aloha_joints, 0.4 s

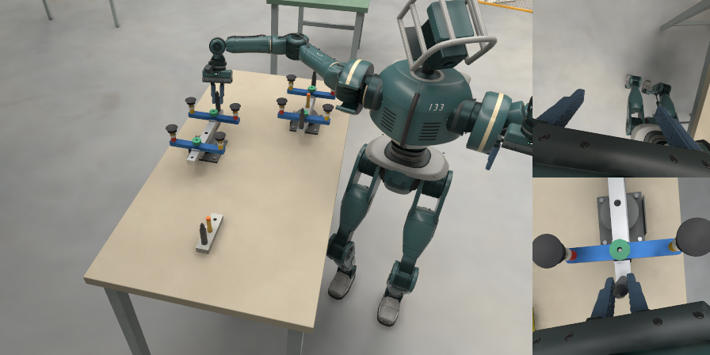R joints 85 123 -88 65 113 -86 98, 107 -736 137, 32 13 -94, 39 -92 0, 19. L joints 3 123 30 120 -45 98 -139, 289 301 344, 0 0 -100, 0 -100 0, 110. Torso joints 403. Base. Camera 1315 143 1065, -65 -35 -67, -48 88 1
[0.060, 2.151, 0.518, 2.087, -0.778, 1.706, -2.427, 1.00, 1.488, 2.148, -1.528, 1.137, 1.975, -1.509, 1.715, 0.18, 0.403, 0.000, 0.000, 0.000]

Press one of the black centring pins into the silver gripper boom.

[0.054, 2.163, 0.525, 2.085, -0.771, 1.701, -2.425, 1.00, 1.525, 2.138, -1.610, 1.125, 1.983, -1.463, 1.692, 0.00, 0.403, 0.000, 0.000, 0.000]
